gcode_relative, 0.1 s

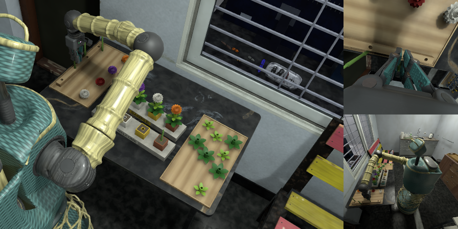R 668 251 109, 0 0 -100, -100 5 0, 7. Base. Camera -382 -664 1428, 60 20 -77, 48 -86 15

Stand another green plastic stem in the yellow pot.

G91 G1 X0.1 Y0.0 Z3.9 A0.0 B0.0 C0.0 S0.1
